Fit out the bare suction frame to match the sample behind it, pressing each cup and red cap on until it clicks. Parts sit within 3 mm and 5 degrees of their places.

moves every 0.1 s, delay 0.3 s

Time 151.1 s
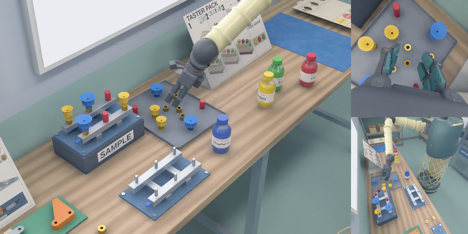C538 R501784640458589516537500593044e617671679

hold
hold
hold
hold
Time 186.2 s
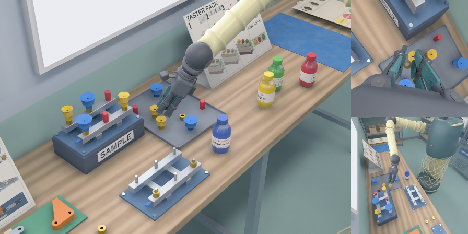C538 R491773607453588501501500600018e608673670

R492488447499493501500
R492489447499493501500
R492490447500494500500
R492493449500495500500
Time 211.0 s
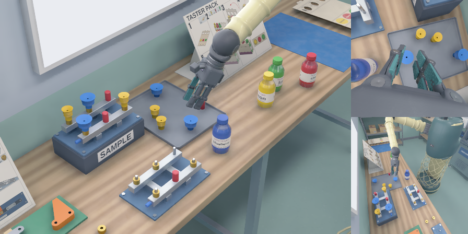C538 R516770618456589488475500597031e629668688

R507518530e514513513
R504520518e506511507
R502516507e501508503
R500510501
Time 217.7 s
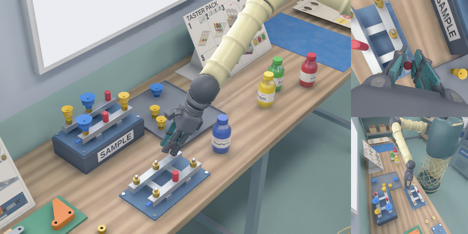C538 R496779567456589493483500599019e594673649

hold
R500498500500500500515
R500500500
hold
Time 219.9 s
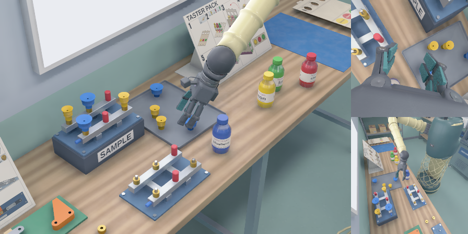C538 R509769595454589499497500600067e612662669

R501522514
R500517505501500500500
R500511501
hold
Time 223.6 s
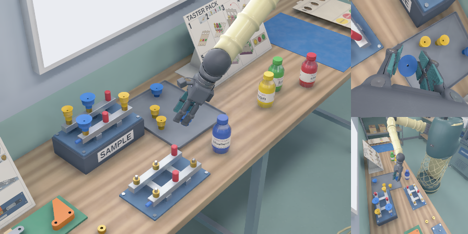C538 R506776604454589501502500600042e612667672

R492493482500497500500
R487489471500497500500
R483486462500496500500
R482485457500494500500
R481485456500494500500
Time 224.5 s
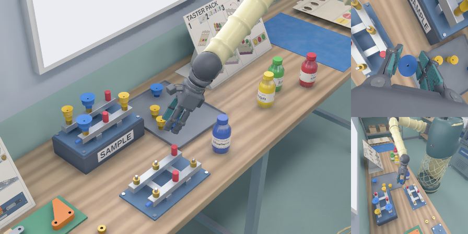C538 R496769582454589496492500600042e602666658

R482493459500496501500
R484498463500497501500
R489507474
R494514486
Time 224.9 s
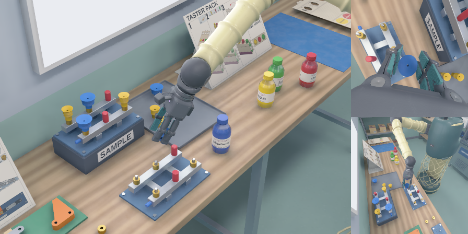C538 R487763563455589492483500599042e594667644

R498513495
R500509500
hold
hold
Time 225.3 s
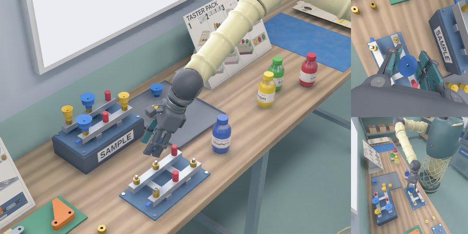C538 R482766551455589491481500598042e588671634

R500500499
hold
hold
hold
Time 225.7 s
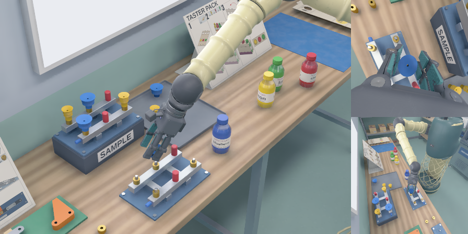C538 R482768551454589491481500598042e588673634

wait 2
R500502500
R500505500
R501507500
R501506500
R500505500
R500505500
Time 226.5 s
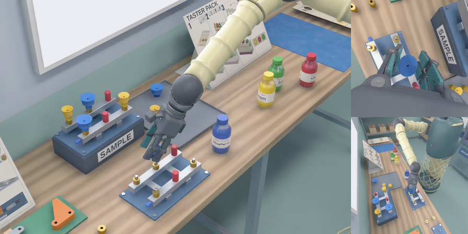C538 R482769551454589491481500598042e588673634

R500505500
hold
hold
hold
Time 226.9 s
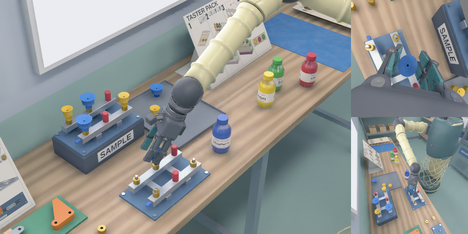C538 R482771551454589491481500598042e587674634

hold
R500503500500499500490
R500505500500499500490
R500507500500500500490
R500509500
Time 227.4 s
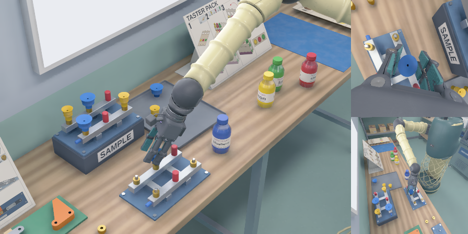C538 R482772551454589491481500598042e587675634

R500508500
R500510500
R500511500
R500510500
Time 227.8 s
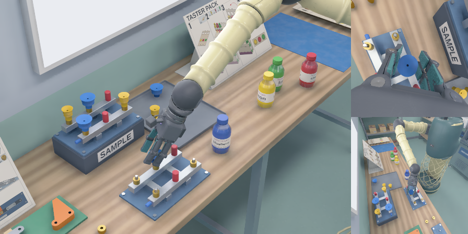C538 R482774551454589491480500598043e587676634

hold
hold
R500504500
R500498500
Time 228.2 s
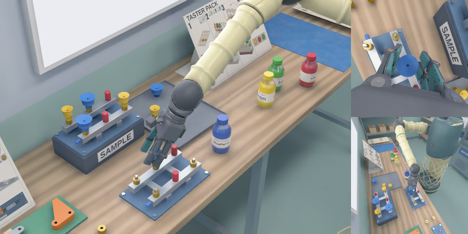C538 R482774551454588490480500598046e587676634

R500497500
hold
hold
R500498500501500500517
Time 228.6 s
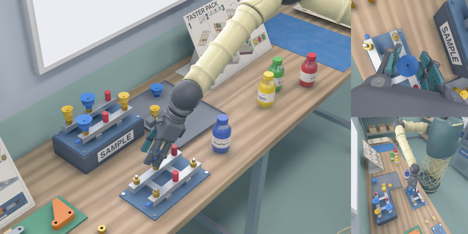C538 R482774551455589490480501598047e587676634

R501499500
R501500500
hold
hold
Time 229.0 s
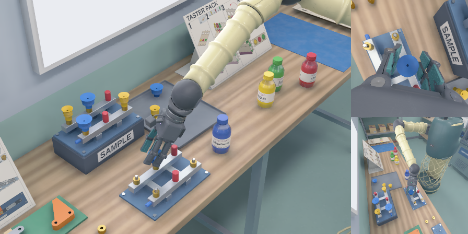C538 R482774551455589490480501598052e587676635

hold
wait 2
R500489500
R500476501
R500463508500501500500
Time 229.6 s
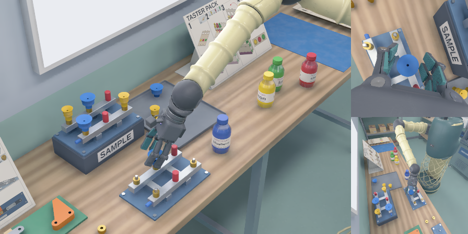C538 R482774551455589491480500598064e587676634

R500460518500502500503
R499469534500503500500
R499484547500504500500
R498497554500504500500
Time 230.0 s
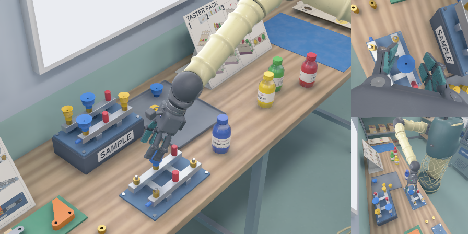C538 R482765552455589491480500598064e589671636

R498503555500505500500
R498507554500506500500
R498509554500506500500
R499510554500506500500
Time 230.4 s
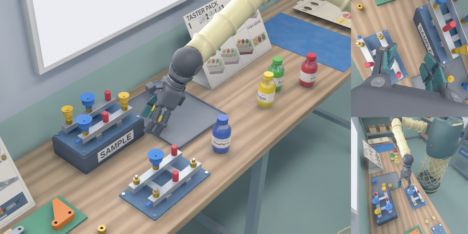C538 R482756571454588493486500599067e596667648

R499510554500506500500
R499510554501506500500
R498509554501506500500
R498509554500506500500
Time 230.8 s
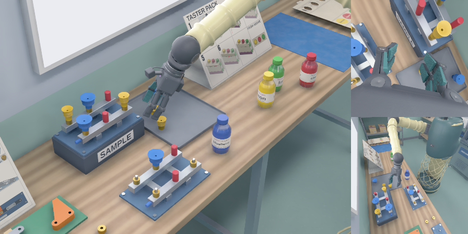C538 R481760595453588497495500600067e602669660

R498509554500506500500
R499509554500506500500
R499509553500506500500
R498510554501505500500
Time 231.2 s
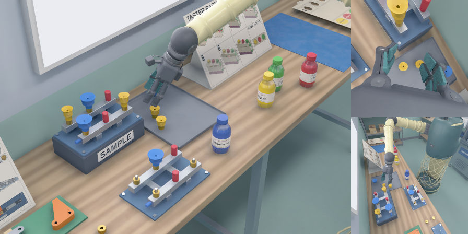C538 R480764619453588501503500600067e608672669

R498511553501505500500
R499514549
R499516544500502501500
R499519533
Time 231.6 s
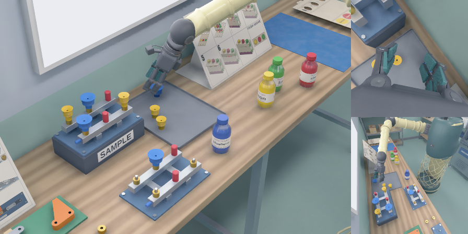C538 R480768643454588505512500599067e613677677

R499520520500501500500
R500517508
R499511501
hold
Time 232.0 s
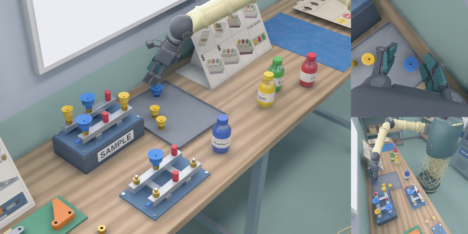C538 R479775662453588507515500599067e616684683

hold
hold
hold
hold
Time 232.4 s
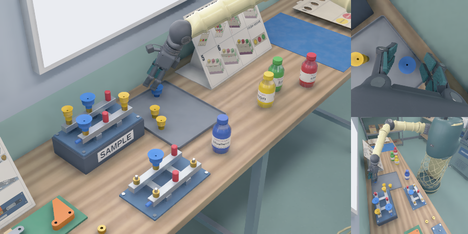C538 R479781664454588507516500599067e616687683

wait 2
R501504501500500500494
R502508501
R502514501
R501516500
R500515500
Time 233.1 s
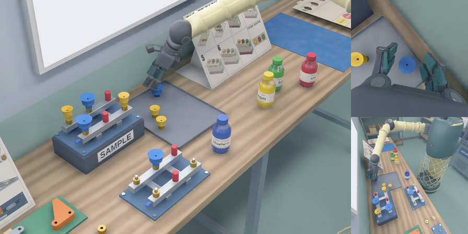C538 R479781664454588507516500599062e616687683

R500510500
R500505499
hold
R500500500
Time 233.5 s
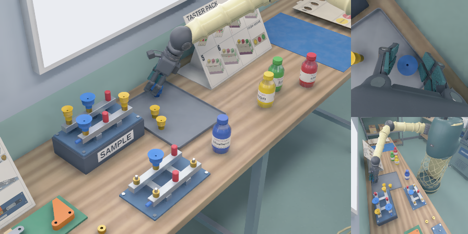C538 R480788664454588507516500599061e615690683

R501500500500500500480
hold
hold
hold
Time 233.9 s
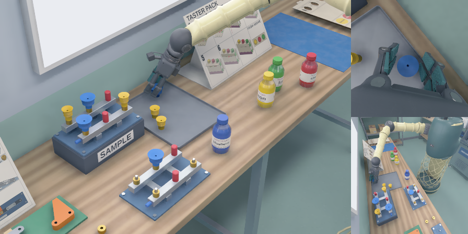C538 R479789664454588507516500599061e614691683

hold
hold
hold
R500492499
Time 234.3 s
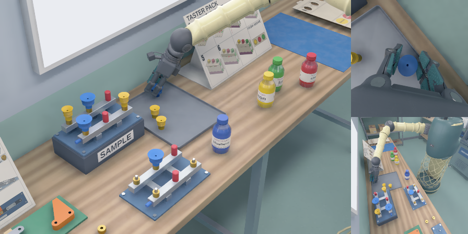C538 R480789664454588507516500599043e615691683

R500484497
R500476487
R501475476
R500480473
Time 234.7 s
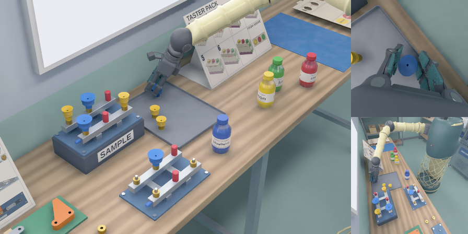C538 R480788664454588507516500599042e615690683

R500489478
R500495488500499500500
hold
R500500499500500500500
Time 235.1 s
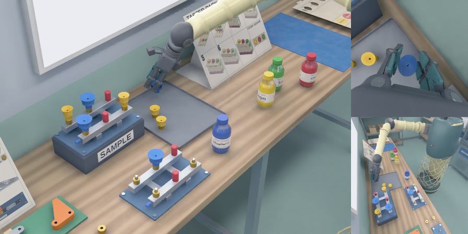C538 R480779656454588507516500599042e615684681

R500500499
hold
R500499498
R501496490500499500500
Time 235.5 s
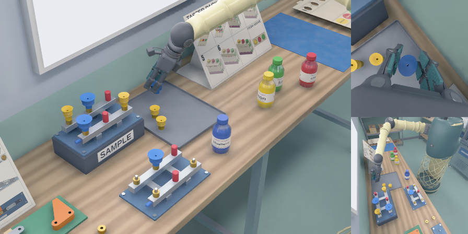C538 R480777653454588507515500599042e614682680

R501493478500498500500
R501490464500497500500
R501489453500496500500
R501488449500496500500
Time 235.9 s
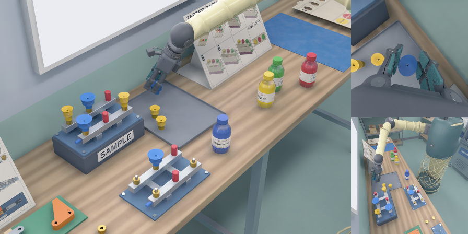C538 R480777651454588507515500599042e614682680

R502489446500495500500
R502490447500495500500
R501490447500495499500
R501489447500494499500
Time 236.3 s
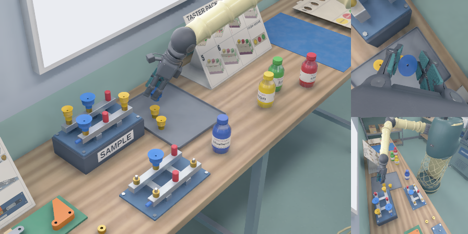C538 R480773632453588504509500600042e610677674

R502490447500494500500
R502490447500494500500
R501489447500494500500
R501489446500494500500
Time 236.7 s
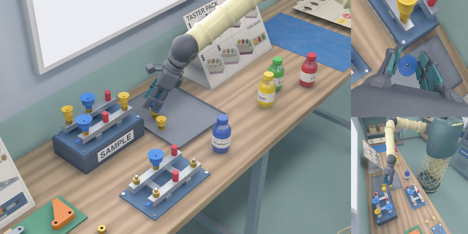C538 R481768609453588501501500600042e604673665

R502489446499494500500
R502489446499494500500
R502490447500494500500
R501490447500494500500
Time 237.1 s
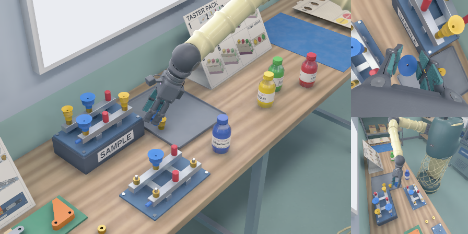C538 R481764586453588497492499600042e599670655

R501490446500495500500
R502490447500495500500
R502490446500495501500
R501494447500496501500
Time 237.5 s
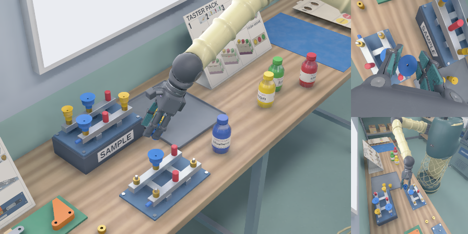C538 R482759562454588492483500599042e593668642

R501499447499496500500
R501508452499497500500
R501518461
R501524476
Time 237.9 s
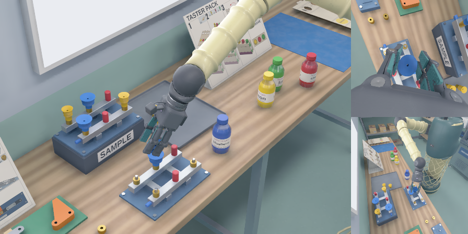C538 R482755539454588490477500597042e588667628

R501525489
R500519498
R501512500500499500500
hold
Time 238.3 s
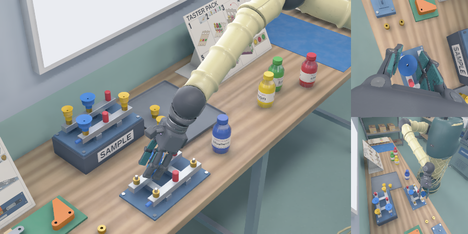C538 R483762522455588488475500597042e583672615

hold
R500500500
R500500500
hold
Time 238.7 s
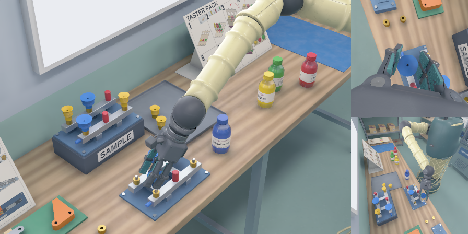C538 R483768521455588488474500596044e582675615

R500502500500500500504
R500505500
R500507500
R500507500
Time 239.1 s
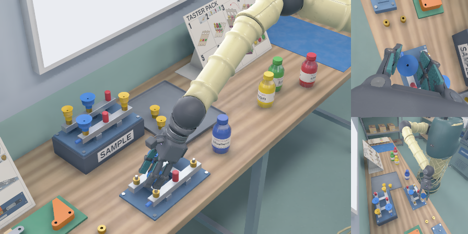C538 R483768521455588488474500596046e582675614

R501507500
R501506500
R500506500500500500504
hold
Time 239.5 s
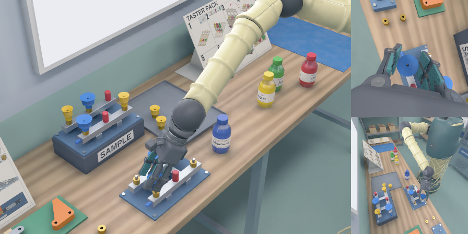C538 R483770521455588488474500596047e581676614

hold
hold
hold
hold
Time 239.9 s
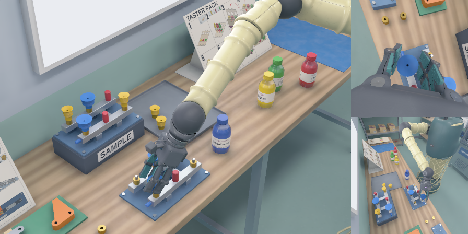C538 R483772521455588487474500596047e581677614

R500502500500500500490
R500504500
R500506500
R500507500
R500510500
R500512500501500500500
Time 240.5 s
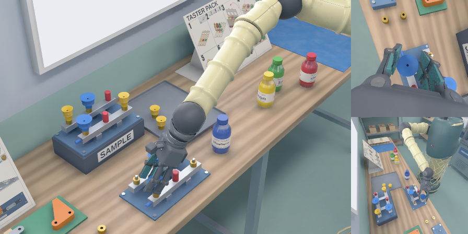C538 R483773521455588487474500596047e581678614

R500512500
hold
hold
R500505500
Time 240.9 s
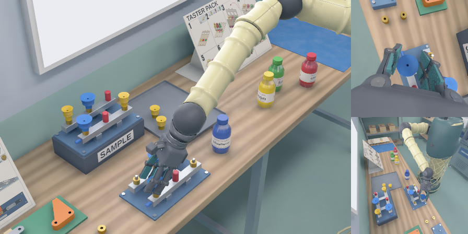C538 R483773521455588487474501597047e581678614

R500499500
R500497500
hold
hold
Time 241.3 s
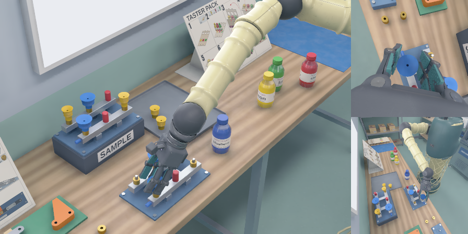C538 R483773521455588487474501597047e581678614

R500499500501500500517
R500500500
hold
hold
